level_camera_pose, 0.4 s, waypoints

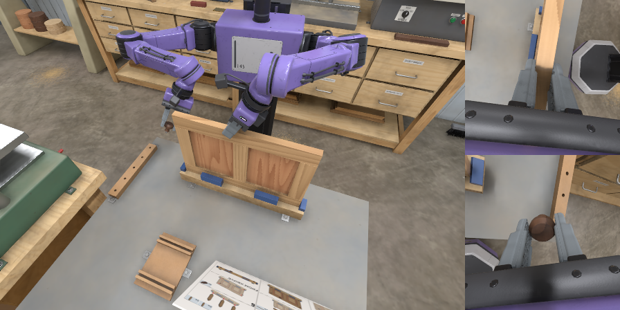R -232 577 613, -45 85 -27, -89 -46 0, 32. L -8 442 449, -44 88 17, 36 0 93, 20. Base. Camera 752, 0 78 63, 100 1 0
R442644403455585473411454500032 L498611362456588517536500593020 B500500500

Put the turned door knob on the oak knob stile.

R464633397440540431461410482023 L498611362455588517536500593000
